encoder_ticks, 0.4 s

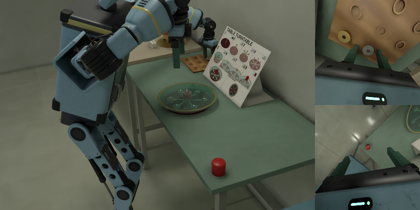R joints 145 57 -93 103 -63 113 -129, 397 -318 463, 0 0 -100, 0 100 0, 110. L joints 96 68 -114 50 -70 62 -155, 429 675 30, 0 -1 -100, -73 68 -1, 53. Torso joints 475. Base. Camera 575 -1496 976, -19 84 -50, 98 18 -7
3698,2701,986,3221,1337,3328,576,110,3142,2819,753,2622,1256,2749,290,53,475,0,0,2048

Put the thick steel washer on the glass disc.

3698,2701,986,3221,1337,3328,576,110,3142,2820,753,2624,1256,2749,290,16,476,0,0,2048
